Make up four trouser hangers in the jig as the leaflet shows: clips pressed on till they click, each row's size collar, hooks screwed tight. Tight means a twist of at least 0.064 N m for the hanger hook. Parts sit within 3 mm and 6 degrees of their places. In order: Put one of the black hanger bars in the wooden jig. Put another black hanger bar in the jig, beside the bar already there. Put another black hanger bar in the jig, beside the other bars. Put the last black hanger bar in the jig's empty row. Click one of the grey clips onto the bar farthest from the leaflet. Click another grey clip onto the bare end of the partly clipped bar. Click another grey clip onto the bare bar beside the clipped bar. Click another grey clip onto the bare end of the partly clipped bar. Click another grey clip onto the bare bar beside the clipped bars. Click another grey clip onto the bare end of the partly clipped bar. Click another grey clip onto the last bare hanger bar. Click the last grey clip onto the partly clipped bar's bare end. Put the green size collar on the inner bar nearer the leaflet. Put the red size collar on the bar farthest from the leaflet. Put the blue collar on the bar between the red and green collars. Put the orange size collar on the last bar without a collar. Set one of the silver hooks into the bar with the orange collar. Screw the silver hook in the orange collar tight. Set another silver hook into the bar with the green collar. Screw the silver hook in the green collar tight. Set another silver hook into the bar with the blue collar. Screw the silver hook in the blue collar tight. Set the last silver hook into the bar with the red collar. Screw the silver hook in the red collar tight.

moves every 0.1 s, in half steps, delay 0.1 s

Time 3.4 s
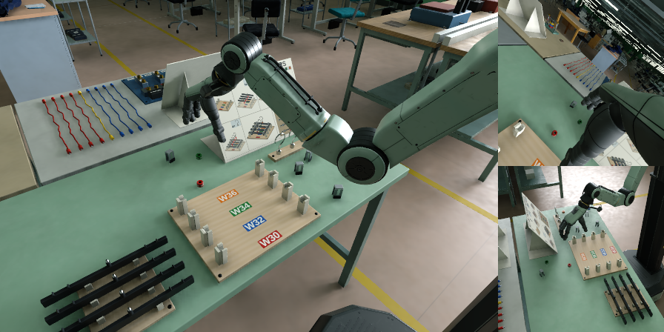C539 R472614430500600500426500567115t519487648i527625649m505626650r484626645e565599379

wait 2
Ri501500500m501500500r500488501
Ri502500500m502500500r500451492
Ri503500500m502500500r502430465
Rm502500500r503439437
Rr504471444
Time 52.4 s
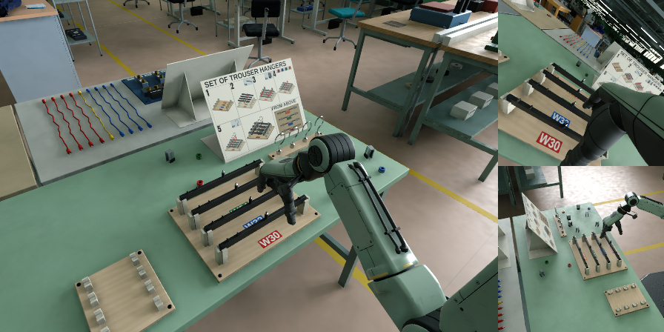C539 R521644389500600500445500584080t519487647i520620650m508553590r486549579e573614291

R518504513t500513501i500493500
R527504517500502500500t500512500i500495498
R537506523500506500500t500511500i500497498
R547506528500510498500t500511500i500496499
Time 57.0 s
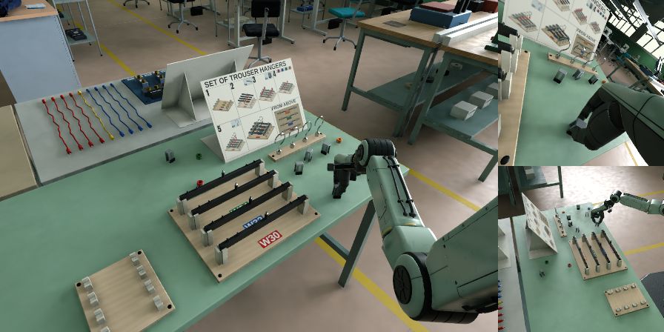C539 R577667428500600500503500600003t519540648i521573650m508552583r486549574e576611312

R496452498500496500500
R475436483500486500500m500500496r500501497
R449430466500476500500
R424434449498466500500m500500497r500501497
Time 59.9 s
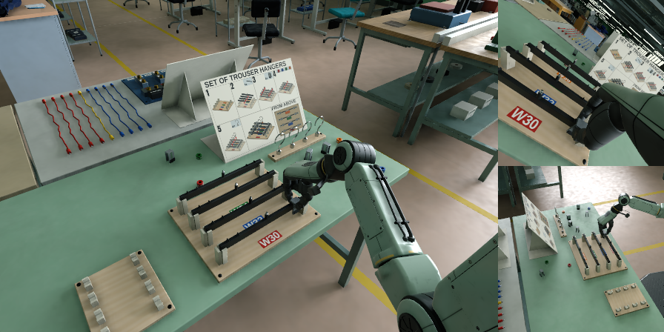C539 R538658402499600500442500581004t519541648i521573650m508553576r486551568e573613297

hold
R500504498t501507498i501493498
R500502498t500499500i500499500
Ri500501500
Rt500499500
R500500498t500499500i500501500
R500494500
R500476500t500495500i499504500m500500501r500500501
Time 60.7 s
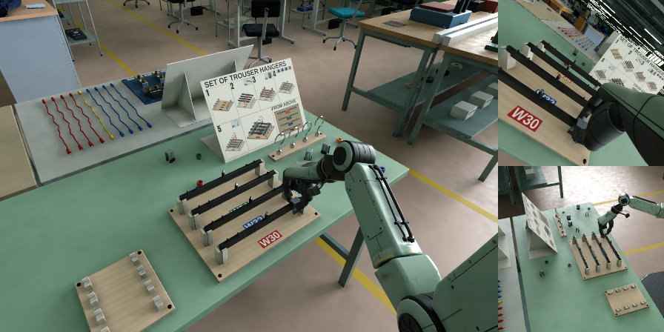C539 R538658402499600500442500581007t519539648i521576650m508553576r486551568e573614297

R500456502t501491500i499509499m500497504r500498506
R503450514500506500500i499508499m500499509r500497508
R509458532500514500500t500494500i499504500m500500506r500498508
R516478565500526500500m500500507r500500506
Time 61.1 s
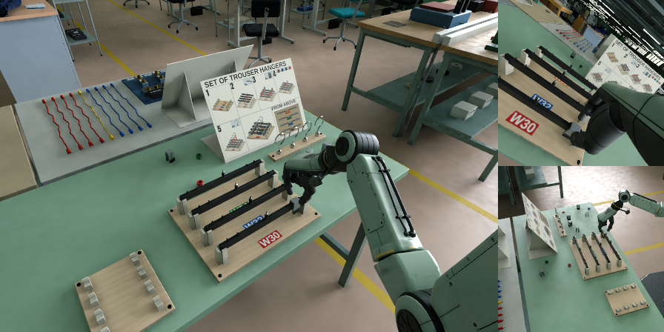C539 R538650403499600500443500582017t520531648i520583650m508551580r486549573e573613299

R523496591500536498500m500501506r500500504
R528508605500540498500
R530516611500538500500m500500503
R530520611502536500500m499500501r500500501
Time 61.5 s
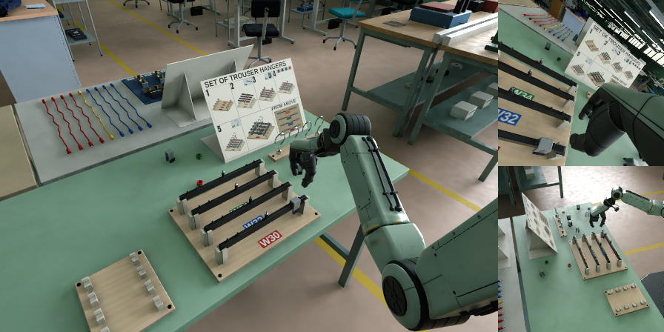C539 R543648421500600499465501594020t519529648i520584650m508552588r486548579e571611312

R528520609502532498500
R526518599502524498500
R523514587504516500500
R516508561504510500500
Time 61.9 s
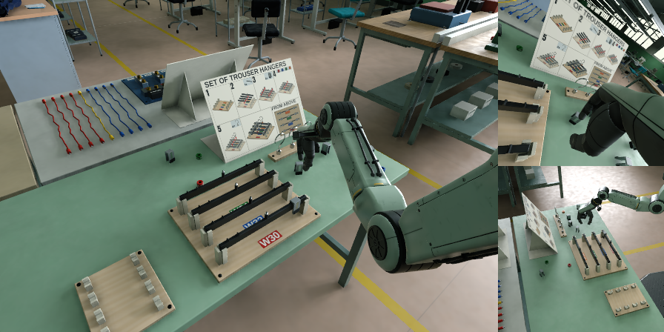C539 R549653445499600498488502599020t519529648i520584650m508552589r486548580e569604331

R509502534
R505502514
R502500504
hold
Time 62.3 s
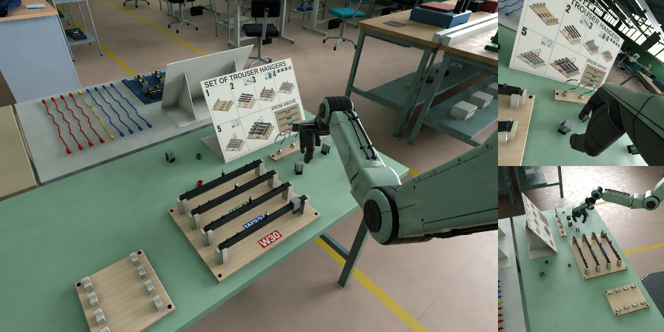C539 R552654454499600499492500600020t519529648i520584650m508552589r486548580e569600339

hold
hold
hold
R490518512500498498500i500498500
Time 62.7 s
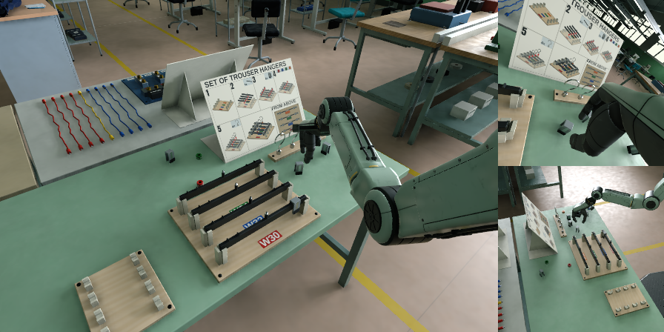C539 R552654454499600500492500600020t519529648i520584650m508552589r486548580e569600339

R481536521500496498500t500504500i501494500
R485550517
R494554510i500494500
R498542502t500503501i500494500
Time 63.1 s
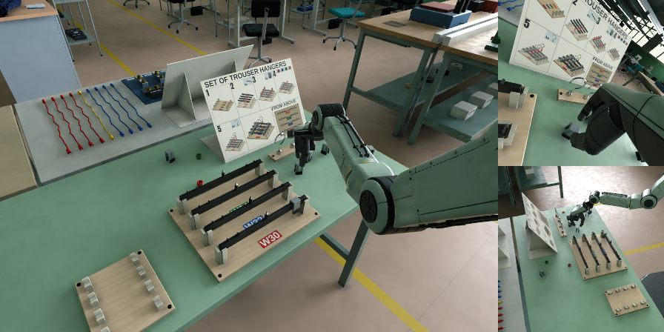C539 R549663457500600499490501600014t519532648i521579650m508552589r486548580e568597343

R500524500502498500500t500503501i500494500
R502512498t500504500i501494500
Rt500506500i501494500
Rt500506500i501494500
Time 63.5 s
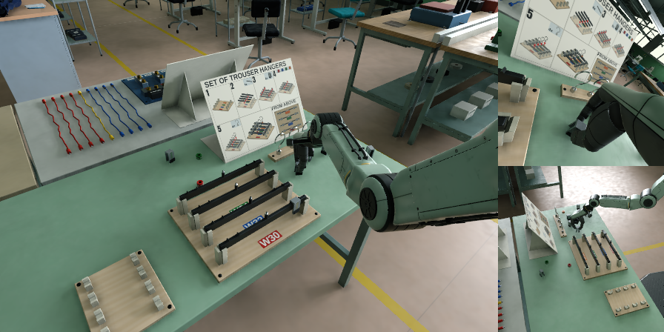C539 R549668457500600500489500599008t519535649i521572651m508552589r486548580e567597344

Rt500503499i500496499
Rt501508497i501491497m500500498r500500498
Rt501514495i502486494m501500496r500500496
Rt502516495i503485494
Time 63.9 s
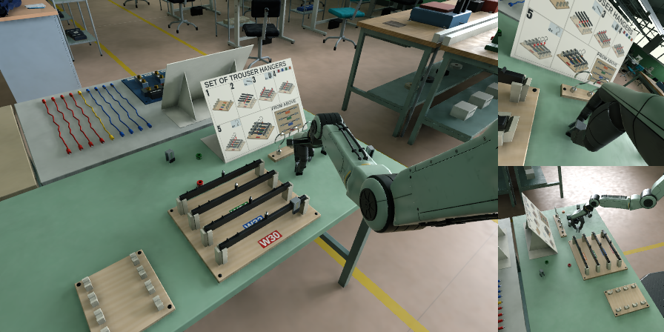C539 R549668457500600500489500599006t519536649i521570650m507552588r486548579e568597344

Rt502517496i503485495m500500496r500500496
Rm500500496r500500497
Rm500500496r500500497
R500496500i502484494m500500496r500501497
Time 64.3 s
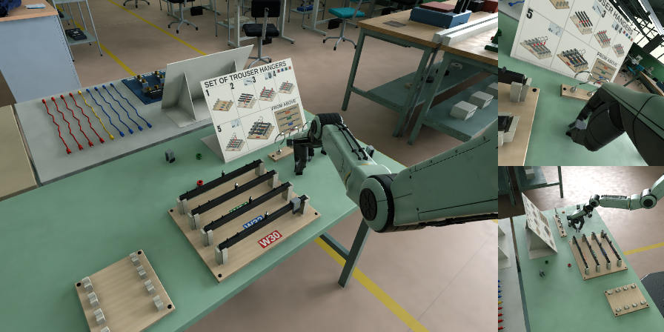C539 R549668457500600500489500599004t519538649i522570651m508552582r486548574e568597344

R500476500
R496452498m500500496r500501497
R487436480500498500500
R475434459500494500500m500501497r500501497
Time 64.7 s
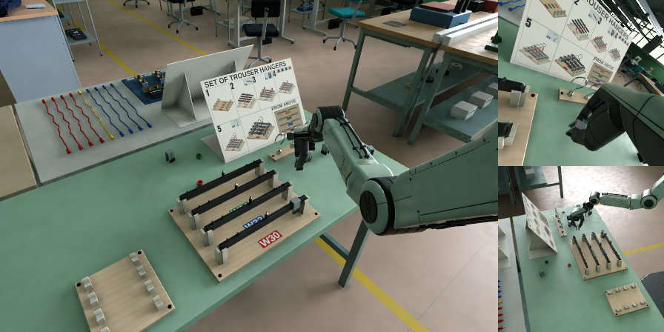C539 R548658456500600501489499599005t519538649i522570650m508552578r486550570e567599341

R460442435498490500500
R447450418498486500500
R441460406498484500500m500501499r500502499
R436466398498482500500
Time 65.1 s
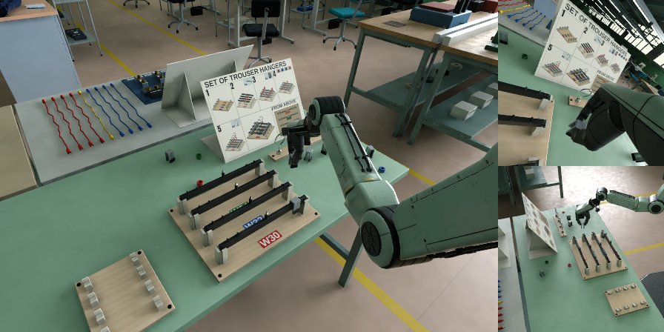C539 R539647442500600501481499598005t519538649i522570650m508553576r486550568e566604331

R434472394498482500500
R432478392496482500500
R432484392496480500500
R432488392498480500500
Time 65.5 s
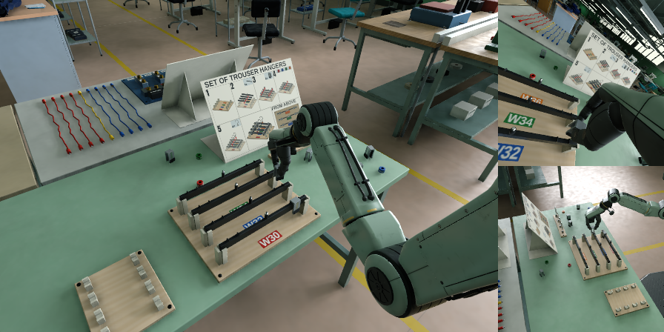C539 R524641418501600501468499595005t519538649i522570650m508554576r486552568e565610315

R432490392498482502500
R432494392496482502500
R432498392496480500500
R432502392498480500500
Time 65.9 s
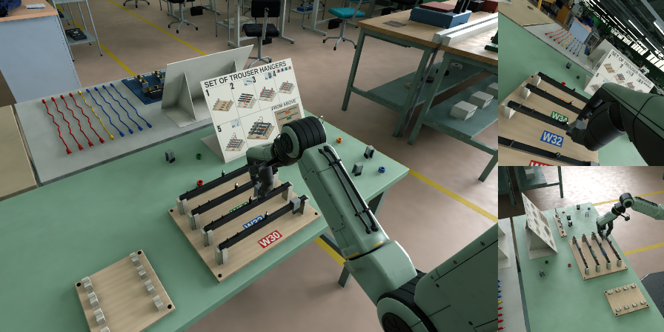C539 R510639395500600501455499589005t519538649i522570650m508554576r486552568e567613301

R436510396498482502500
R441518406496484502500
R460524437496488500500t503516495
R479530467
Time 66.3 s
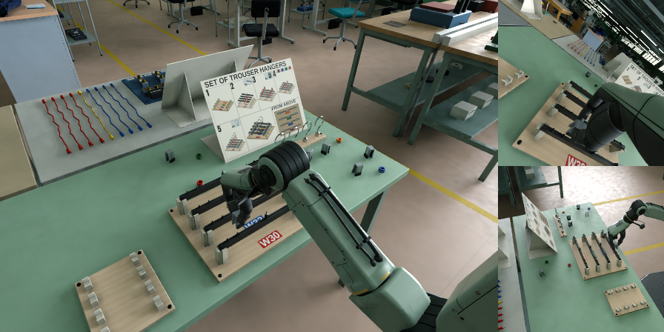C539 R496641373501600501445500583005t519538649i522570650m508554576r486552568e571614292

R490522488498498502500
hold
hold
hold
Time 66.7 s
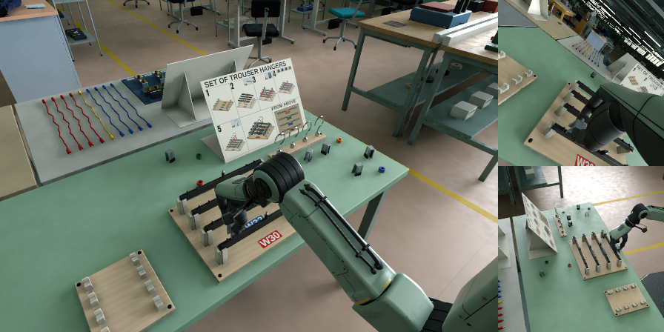C539 R495645371500600500443500582005t520538649i522570650m508554576r486552568e572614290

hold
R498520498
R498540496500502500500
R498548496
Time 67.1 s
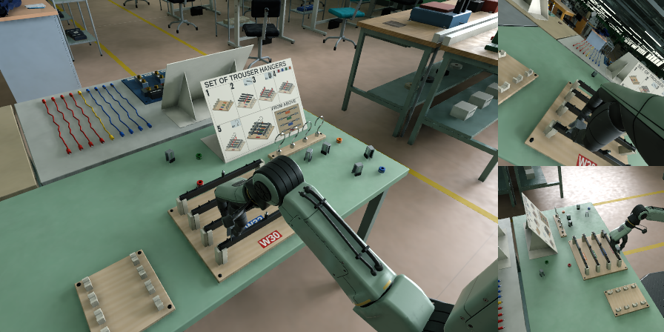C539 R494648370500600500443500582006t520538649i522570650m508554576r486552568e573614289

R500544500
R500532500
R500520500
R500514500
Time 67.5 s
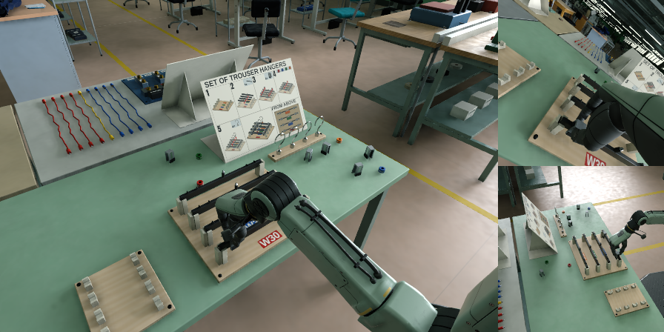C539 R494656370500600500444500583005t520538649i522570650m508554576r486552568e574614288

R500512500
R500508498
R500506498
hold
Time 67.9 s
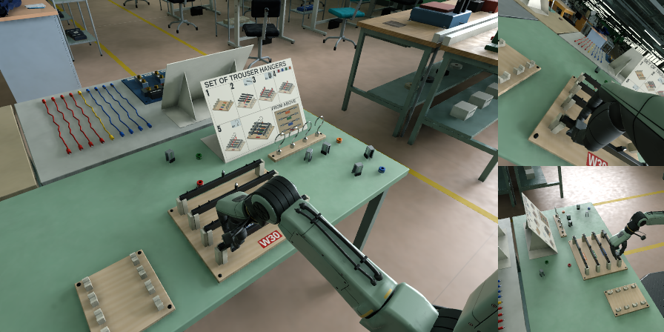C539 R494658370500600500444500583005t519538649i522570650m508554576r486552568e575614287

hold
Rt503512497i501489497
R498504498t501504499i500496499
R498502498t500499500i500501500
hold
Rt500499500
R500496500i500501500
R502474500t501497500i500503500
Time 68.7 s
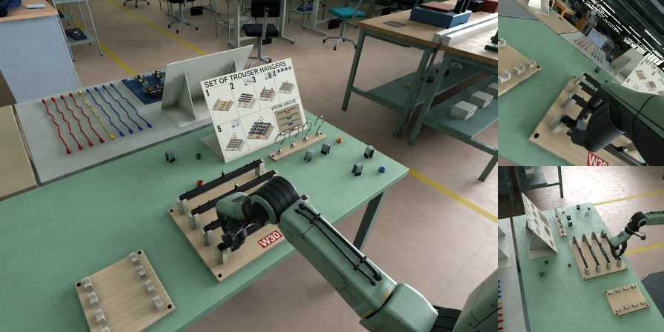C539 R494658370500600500444500583008t519536649i522572650m508554576r486552568e575614287

R504456502500502500500t501493500i499509499m500498503r500498503
R514454512t500491500i498512499m500500505r500497507
R531462525500504500500t500494500i498509500m500499509r500497508
R558474544500506500500t500498500m500499508r500498508
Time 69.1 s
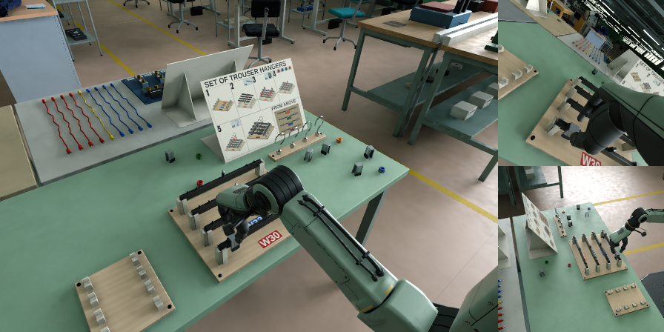C539 R496650371500600500445500583018t520530649i521579650m508553578r486550571e574614288

R580488561500506500500t500501500m500501505
R592496571500508500500m500500503r500500503
R595500573500508498500m500500503r500500502
R595504573500508498500m500499504
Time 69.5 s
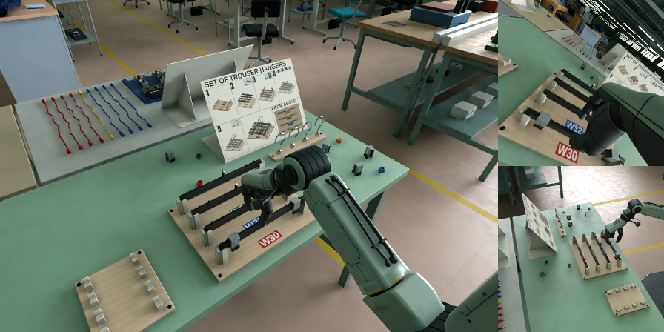C539 R512647384499600500449500586022t519528649i520584650m508553586r486548578e574614289

R593506573500508498500
R595506573502508498500
R595506573502508498500
R595508573500508498500
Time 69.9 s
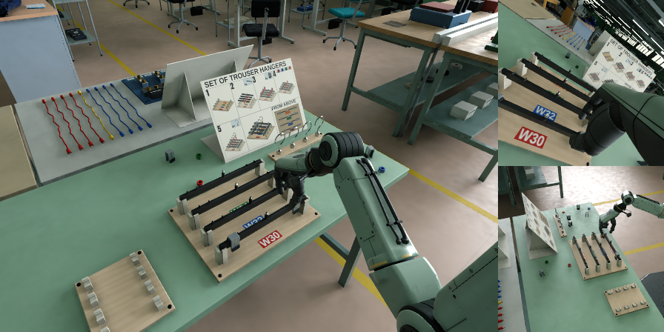C539 R536648402499600500454500589021t519528649i520584650m508552590r486548580e573613298

R595508573500508498500
R595508573502508498500
R595510573502508498500
R595510573502506498500
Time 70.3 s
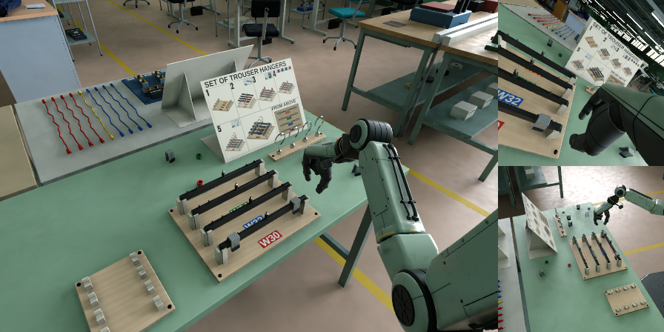C539 R555650416499600500459500591021t519528649i520584650m508552590r486548580e574612307

R594508571502506498500
R594508571500506500500
R593508573500506498500
R595506573502506498500
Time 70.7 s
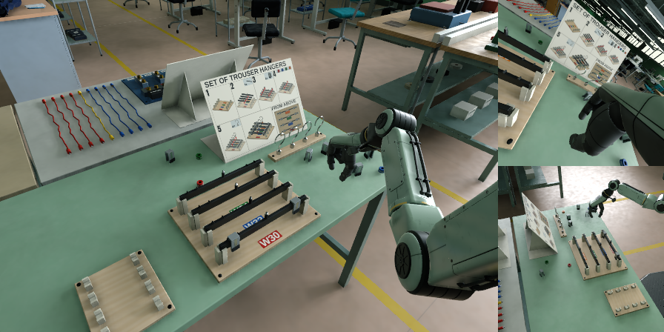C539 R579652434499600499463500593021t519528649i520584650m508552590r486548580e582606327

R594506571
R586504567502502498500
R574502559502502498500
R551502540
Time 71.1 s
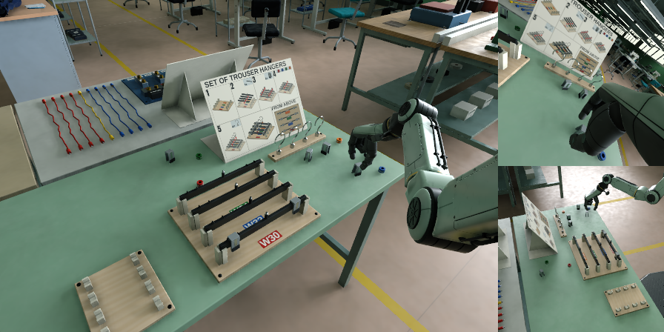C539 R597654448499600499465500594021t519528649i520584650m508552590r486548580e589599339

R529500523
R512500510
hold
hold
